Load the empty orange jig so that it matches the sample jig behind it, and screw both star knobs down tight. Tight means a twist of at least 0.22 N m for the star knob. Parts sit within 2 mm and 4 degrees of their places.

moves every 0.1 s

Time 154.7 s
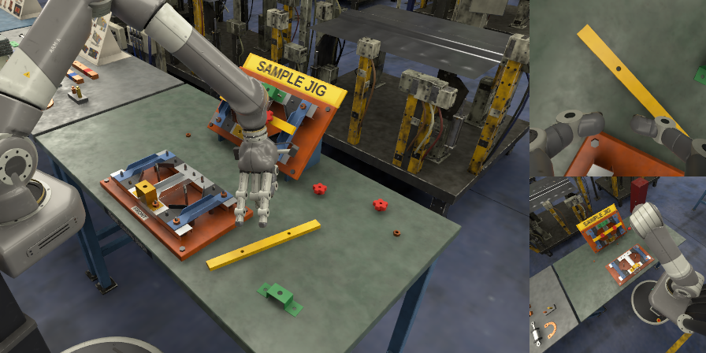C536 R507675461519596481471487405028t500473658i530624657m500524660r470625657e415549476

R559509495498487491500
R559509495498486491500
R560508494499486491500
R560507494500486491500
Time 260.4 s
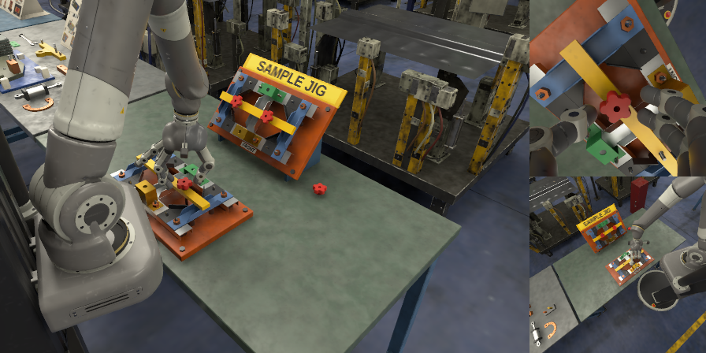C536 R446670479487599497402487483050t500462676i530536678m500535678r470624657e453524420

R498501500500471500500
hold
R499500500
hold
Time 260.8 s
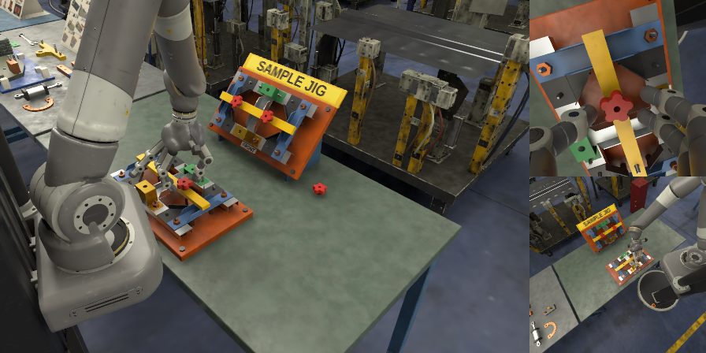C536 R446670479488599494410487458050t500462676i530536678m500535678r470624657e454525421

R500500500500500500500
R500502500500499500500
R500503500500499501500t500505500i500495500m500496500
R500502500
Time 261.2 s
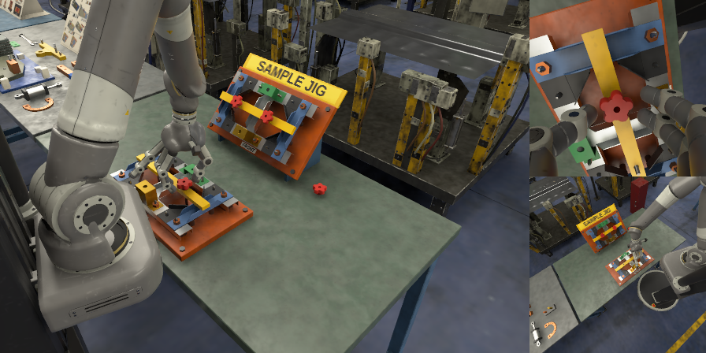C536 R445671479488599494411486457048t500463676i530535678m500534678r470624657e455525422

R500500500500500500500t500505500i500495500m500496500
Rt500505500i500495500m500496500
Rt500505500i500495500m500496500
Rt500505500i500495500m500496500
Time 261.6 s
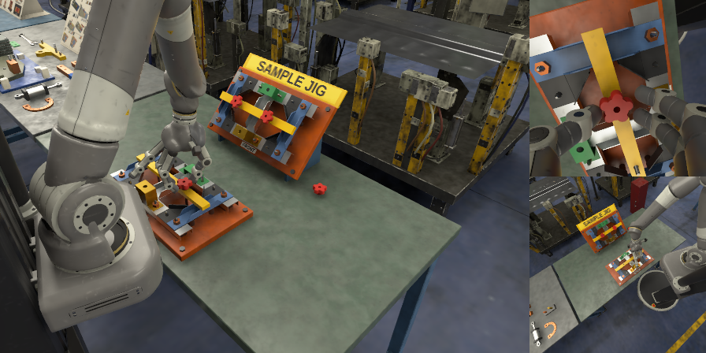C536 R445671479488599494411486457037t500469676i530528678m500529678r470624657e455525422

Rt500505500i500495500m500496500
Rt500500501i500495500m500496500
Rt500499500i500495500m500496500
Ri500495500m500496501
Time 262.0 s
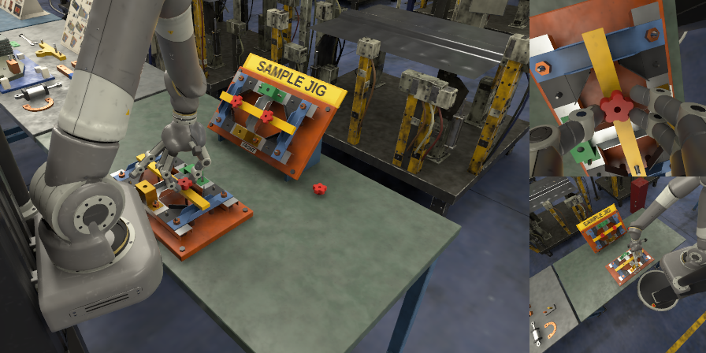C536 R445671479488599494411486457031t500471676i530522678m500525678r470624657e455525422

Ri500495500m500496500
Ri500495500m500501500
R501500500500505500500i500495500
R502501500500525500500i500495500
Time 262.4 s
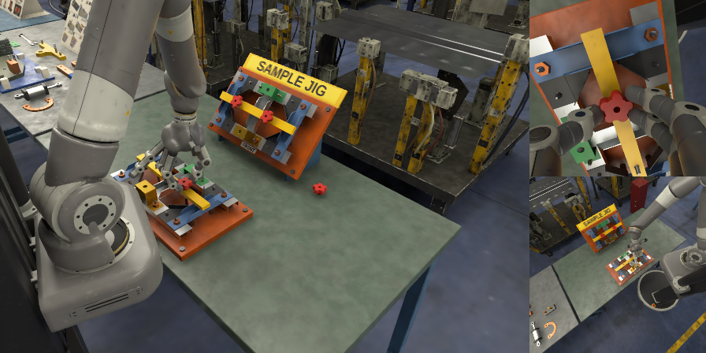C536 R445671479487599494409486460032t500470676i530517678m500524678r470624657e455525422

R504501500500545500500i500494500
R504500499500554500500i500494500
R504500498501555500500i500493499
R504500497501554500500i500492499
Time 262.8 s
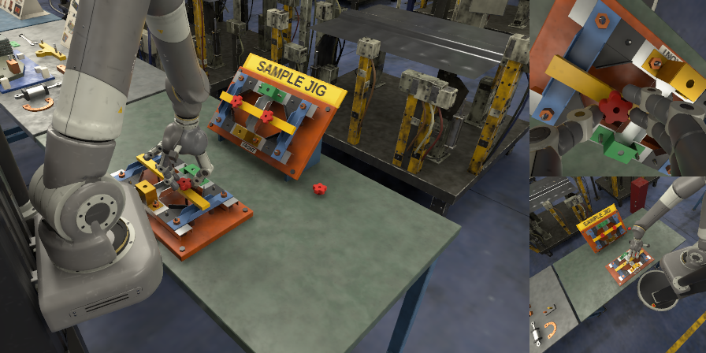C536 R447671479487599505407486533033t500469676i530513679m500525678r470624657e450522419

R503500497500552500500t500506498i500494497m500496499r500499501
R502500497500549500500t500515495i500489494m500488496r500494505
R502500496500546500500t500524491i500483491m500482494r500493506
R501500496500544500500t500524491i500482492m500482494r500492506
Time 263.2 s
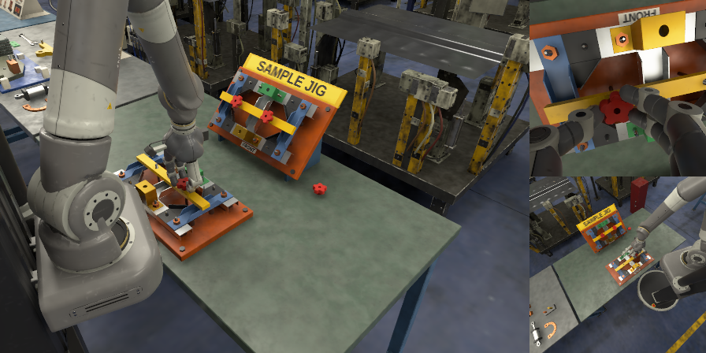C536 R448671478494599513455486588029t500472675i530511678m500523678r470620661e442520417

R500499496500542500500i500482492r500492506
R500499496500540500500r500492506
R499499497500540500500r500492505
R498499497500539500500r500492505e476499504
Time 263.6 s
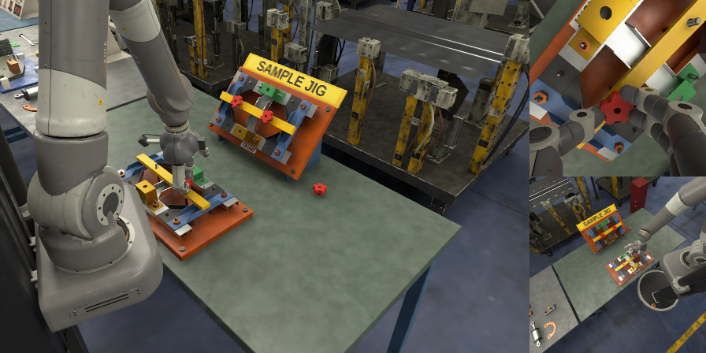C536 R449671477502599514516486598027t500472675i530511678m500523678r470610668e433518418

R498499497500539500500r500492505
R497499497500540500500r500492505
R497499497500540500500r500493504
R497499498499542500500
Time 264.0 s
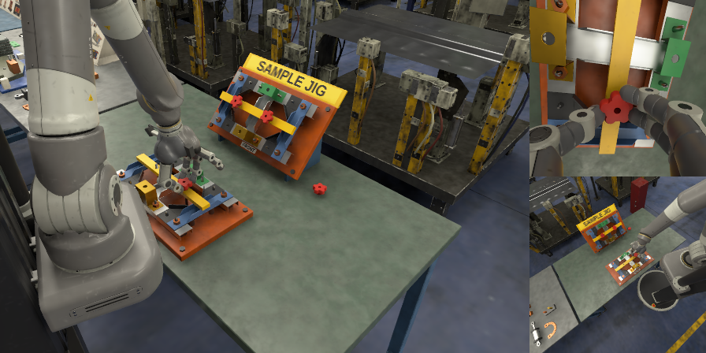C536 R448671476510599511569485571027t500473675i530511678m500523678r470600674e423519420

R496499498499545500500
R496500499500547500500
R495500500500551500500
R495499500500554500500r500498500
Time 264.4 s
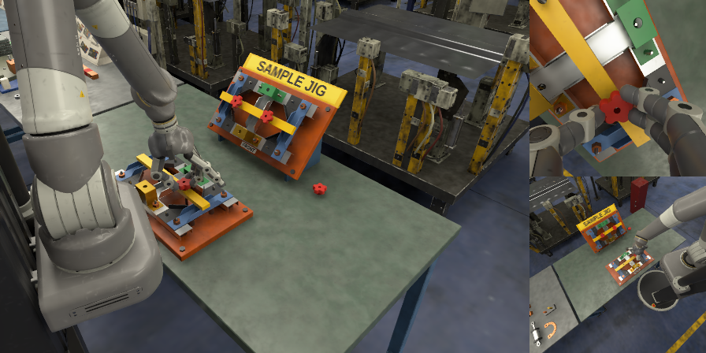C536 R447671475514599501599486507027t500473675i530511678m500523678r470599675e414521424

R495500501500554500500
R496500502500555500500i500481491r500498501e477512515
R496499503500555500500e478513515
R497500504500554500500e482513515
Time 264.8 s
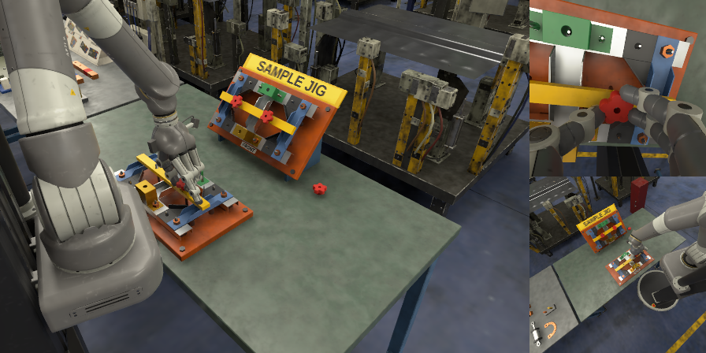C536 R445671476510599490571486431027t500473675i530511678m500523678r470596676e404526430

R498500504501554500500e485512515
R499500504501554500500
R500500505500554500500
R501500504500554500500
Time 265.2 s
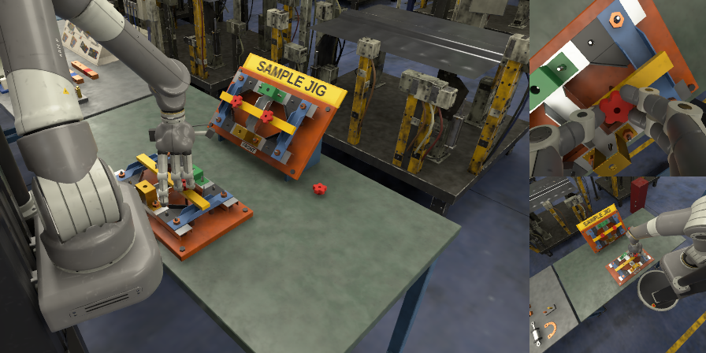C536 R444671477500599486496486401027t500473675i530511678m500523678r470596676e397532437

R502500504500554500500
R503499503500554500500
R503499503500554500500
R503500502500549500500
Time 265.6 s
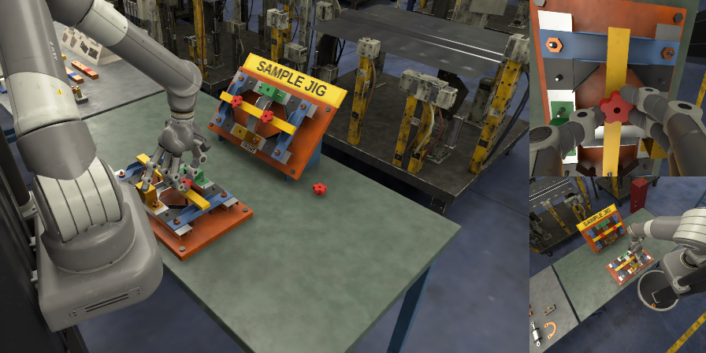C536 R445671479489599491424486437026t500473675i530511678m500523678r470596676e393537442

R502500501500528500500
R501499500500509500500
hold
Rt500518494i500484493m500484495r500499500
Rt500514496i500487494m500488496r500498500
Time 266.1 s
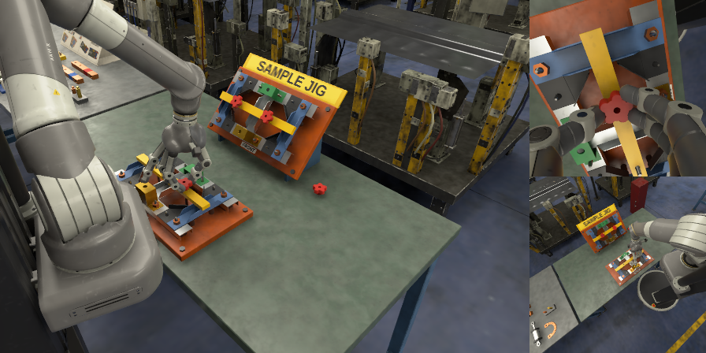C536 R445671479487599494410486459027t500472675i530511678m500522678r470594676e391539443

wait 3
Rt500511497i500491496m500491497
Rt500503499i500497499m500497499
Rt500499500i500501500m500501500
Rt500498500i500502500m500502500
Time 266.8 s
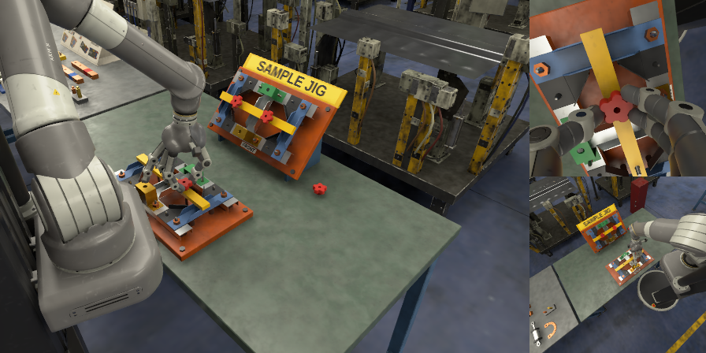C536 R445671479487599494410486458030t500471675i530513679m500524678r470594676e391539443

Rt500497500i500503500m500503500
Rt500495500i500505500m500504500r500502499
Rt500486500i500521499m500511500r500514493
Rt500489500i500525498m500509500r500517491
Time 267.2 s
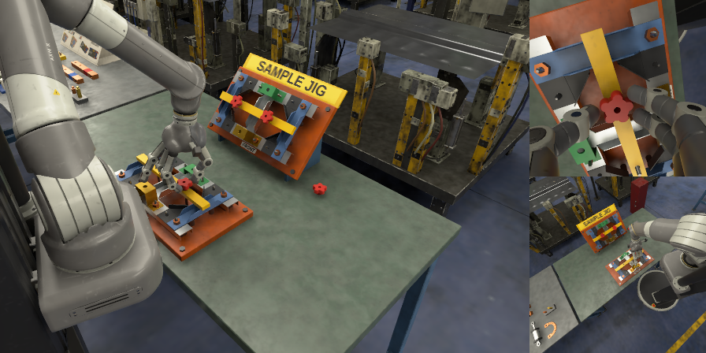C536 R446671479487599494410486458046t500462676i530525678m500532678r470602673e391539443

Rt500495500i500520499r500520488
Rt500502500i500507500r500517488
R500499499500495500500i500500501r500512491
R499497499500474499500i500498501r500508494
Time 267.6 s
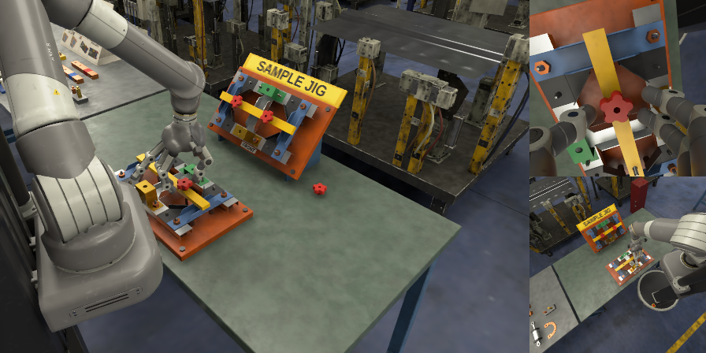C536 R445671479488599493414486451050t500461676i530537678m500535678r470621660e391539443

R497496498500455499500
R496497497500447500500i500499500
R497499497500446500500
R498500497500446500500
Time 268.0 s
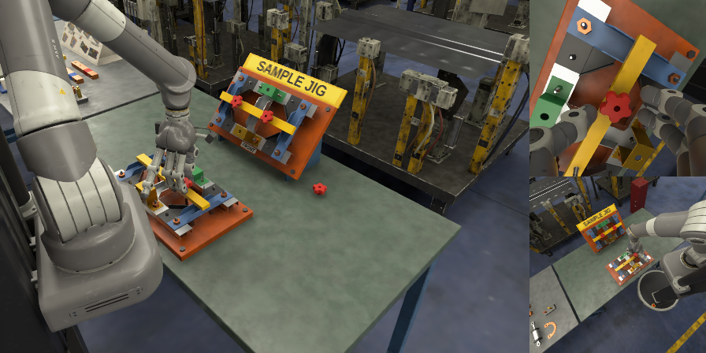C536 R444670478497599487476487404050t500462676i530536678m500535678r470624657e396533438

R498500496499445500500
R500500495500445500500
R501500495500446500500
R501499496500447500500
